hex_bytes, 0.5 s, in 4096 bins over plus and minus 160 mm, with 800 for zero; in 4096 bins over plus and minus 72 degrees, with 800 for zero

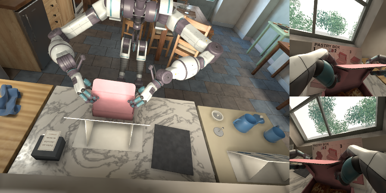R -173 706 579, 74 68 -3, 2 -6 -100, 8, tips 21 48 149, 30 74 152, 6 78 152. L 35 702 573, -74 67 -1, 6 7 100, 3, tips 21 -51 148, 29 -73 152, 6 -76 152. Base. Camera 917, 13 75 65, 99 -17 0

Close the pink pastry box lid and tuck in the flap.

7946658C470A7FB702F0F7E97C38218018178188007F280C78C9A18C58F17F3903E8D7E788A82E80D7A682C8007F181D800800800
